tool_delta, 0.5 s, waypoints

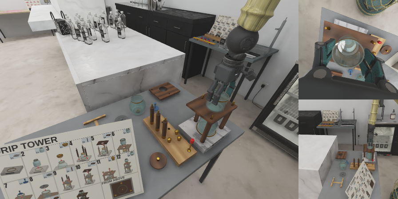R 296 365 465, 1 100 1, -83 1 -55, 77. Camera 1382, 0 64 77, 100 0 0

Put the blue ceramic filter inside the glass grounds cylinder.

R500500500500500500516
